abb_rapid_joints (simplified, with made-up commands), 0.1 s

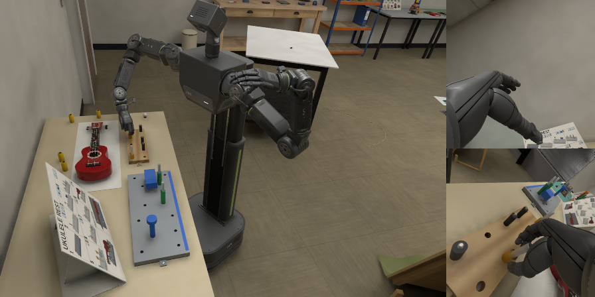R joints 64 92 -110 113 123 -32 -89, 291 -342 884, -1 0 -100, 27 96 0, 32, tips 12 17 104, 20 61 105, 5 62 105, -9 34 56, -18 33 50. L joints -1 63 74 120 115 -74 19, 312 381 1432, 56 -63 -53, -67 4 -75, 81, tips 13 10 103, 18 -89 104, 3 -90 105, -11 -90 102, -24 -88 86. Torso joints 821. Base. Camera 1039 948 1844, -62 -52 -58, -69 72 9
T_ROB_R: MoveAbsJ [63.9,91.7,-110.4,112.9,123.3,-31.8,-88.7], v10, fine, tool0;
T_ROB_R: g_MoveTo 32.1;
T_ROB_R: Set_thumb [12.4,16.8,104.1];
T_ROB_R: Set_index [19.8,61.4,105.2];
T_ROB_R: Set_middle [5.2,61.6,105.1];
T_ROB_R: Set_ring [-8.7,33.6,55.7];
T_ROB_R: Set_little [-18.1,33.0,50.3];
T_ROB_L: MoveAbsJ [-0.6,63.1,73.9,119.7,115.1,-74.3,18.9], v10, fine, tool0;
T_ROB_L: g_MoveTo 80.6;
T_ROB_L: Set_thumb [12.6,10.4,103.3];
T_ROB_L: Set_index [17.7,-89.0,104.3];
T_ROB_L: Set_middle [3.4,-89.5,105.2];
T_ROB_L: Set_ring [-10.5,-90.1,102.1];
T_ROB_L: Set_little [-23.7,-87.9,85.7];
Set_torso [821.4];
Set_base [0.0,0.0,0.0];

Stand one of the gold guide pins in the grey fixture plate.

T_ROB_R: MoveAbsJ [62.3,89.1,-111.7,110.5,125.6,-29.2,-91.8], v150, fine, tool0;
T_ROB_R: g_MoveTo 31.9;
T_ROB_R: Set_thumb [12.6,17.3,103.9];
T_ROB_R: Set_middle [5.0,61.5,104.9];
T_ROB_R: Set_ring [-8.7,33.5,55.6];
T_ROB_R: Set_little [-17.8,33.0,50.4];
Set_base [0.2,0.1,0.0];
